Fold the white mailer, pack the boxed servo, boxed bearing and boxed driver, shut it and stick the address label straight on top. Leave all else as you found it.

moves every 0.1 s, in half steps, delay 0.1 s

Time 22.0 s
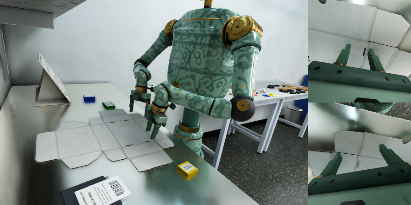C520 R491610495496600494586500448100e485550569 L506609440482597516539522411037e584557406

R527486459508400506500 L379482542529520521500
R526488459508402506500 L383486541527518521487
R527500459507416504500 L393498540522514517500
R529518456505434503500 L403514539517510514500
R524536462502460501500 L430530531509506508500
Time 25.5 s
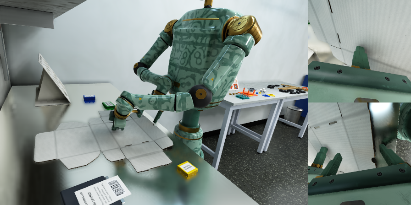C520 R502609476460589478578545544100e487554550 L465614455468583546514552416000e552554423

R473488487
R471476486
R468468482502500499495
R458462479501500498500
R456462478501500498478
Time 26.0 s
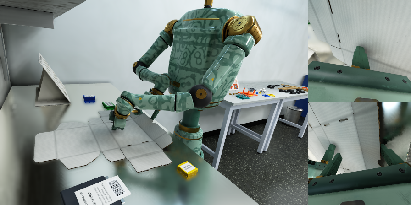C520 R497605473458588477576548544097e484552549 L465614455468583546514552416000e552554423

R456474478
R460486478501500502473
R463502482
R465514481499500502485
R465528481
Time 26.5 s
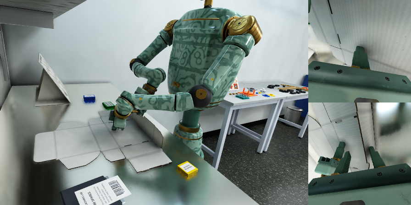C520 R487601468460589478577546545037e480548546 L465614455468583546514552416000e552554423

R468532482
R478526488
R491512496
hold
hold
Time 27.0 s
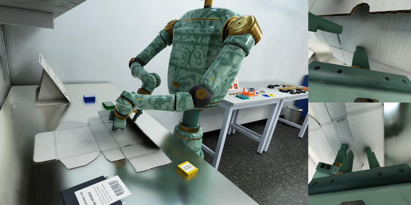C520 R482605465459588478577547544035e479547544 L465614455468583546514552416000e552554423

R506494505501502496503
R513484509504502493508
R525478514509500487500e493494498
R532480518511500482503 L507510502
R540484524510500478500 L507500502
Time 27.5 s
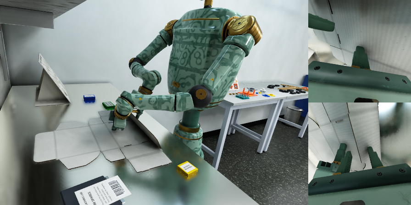C520 R485602467463591481579541545043e479547544 L465614455468583546514552416000e552554423

R542484529510504478500 L510484499499500496500
R520464546506516484500 L522460481498494494500
R496448564499534488500 L536440458496486493510
R480456568488562487500 L551442441495474489509
R477478565479588485503 L560452434492462486506
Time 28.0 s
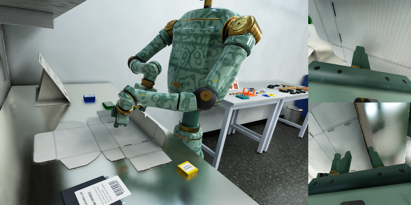C520 R490594476476596488589527537046e476545550 L469607451469585543520550416010e557554417

R479494563477604486500 L566460433491454482500
R480498560477608486500 L569462430490450480507
R481500558475610485500 L573464431490450480500
R482500553475608485500 L571464431488450481507
R486500544475610486500 L575466436490446480500e546486466
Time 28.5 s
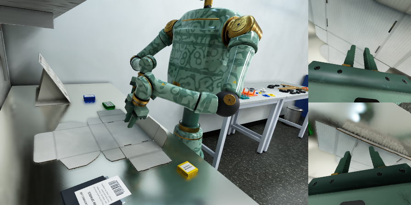C520 R485592492477597488585513449049e479546568 L485596434469592523558538428023e573553404

R491502534475610486497 L578472448491442482505
R497504524473608487500 L583486471494438487500
R500504521473608487497 L590496492496430493506
R501504518473610487500 L595504512498424499500
R503504516473606487500 L594508522498424501503
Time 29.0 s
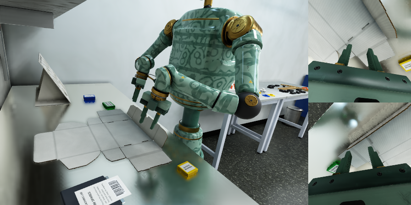C520 R483592501477597488504488401045e487549579 L506590424474597502591525467041e587551398

R501502512476592488500e565540510 L585510525498432501500e564530540
R499502511481574491500e584548500 L568510520498444501500e557536558
R500502508490544495500e562534497 L541506511498466501500e536528546
Re526514497 Le515512523
R498500499
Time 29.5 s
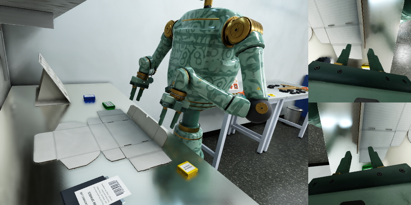C520 R483593505476596488436475428045e502557581 L525592429475596488595526517044e602557407

hold
R500502500499500502497 L502502501500500500500
R499510504495502506500e520504511 L505512503498496507500e519506515
R495522506492504509500e535506521 L505524503495492512495e536512531
R490532507491506513500e543504525 L503534503494490514500e542512538
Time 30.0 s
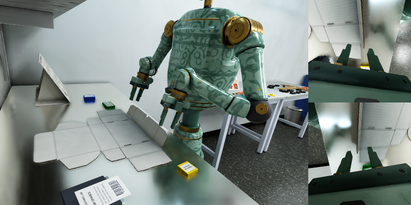C520 R482595505474596486435472429042e506559583 L525594429473595486594529519042e606559411

R485538506489506514488e540502524 L501540502494490516491e542508536
R483542499493504510500e535506513 L493544498496492514500e530508533
R481542493496502507495e529510498 L488542493498496507494e515510531
R481536491e528512488 L485536490e505512530
R483528492498500501476e525514486 L487528491499500502476e502512529
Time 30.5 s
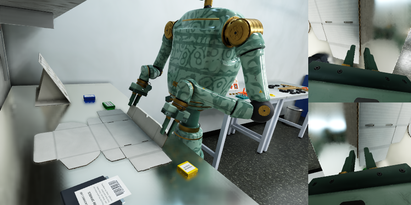C520 R479604505466592482435463433025e513560585 L524603429466592480589538524024e611561418

R491514496e516508491 L493516496e501508518
hold
R501510502 L504512501501502496500
R500510500506494498500 L502512499500506494500
R489504491512480499500 L486506496496522487500
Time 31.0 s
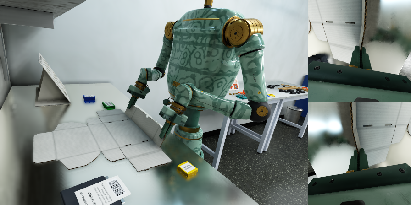C520 R477607504464591480435460435003e517562583 L522606428463591480588541525004e612562422

R479498477523460500500 L471500492489542478500
R472496462533432499500 L455498495485570469500
R471498452539408499500 L446500501481594464500e404488449
R480502445541396498500 L445506512481606464500e398480451
R488508445537392499500 L448510522484608465500
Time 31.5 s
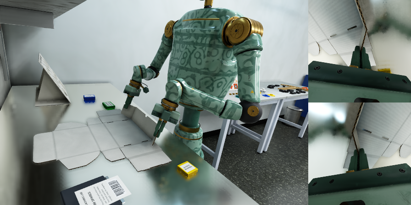C520 R472604498474595485471478407002e504560575 L513603426473595485595524479003e597562414

R501512448532392497500 L457516529487610469500
R511516451527392494500 L465518535492610471500
R520518455525388493500 L474522541495612474500
R526520461520388490500 L483522542498612478500
R533518471515388494500 L494520543499612482500
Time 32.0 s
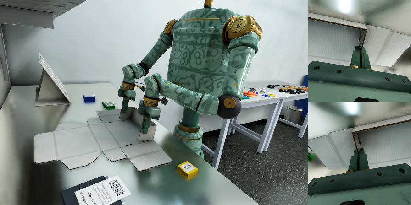C520 R473605482492600497569503427002e486554554 L501604435491600496529499404002e570555409

R539516482509392495500 L504518543499608488500
R538512493504406499500 L515514535498594494500
R532512503502422501500 L520512525497578497500
R523510508502442499500 L519512513498558499500
R514510511502462499500 L516512504498540499500
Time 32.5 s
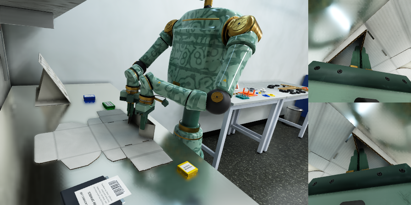C520 R482606477497600500600503500002e484552549 L501605446497600499451498413002e565553409

R505510511502480499500 L512512497499522498500
hold
hold
R486510508500522500500 L501512483500476500500
R477508507498548499500 L495510476500448500500
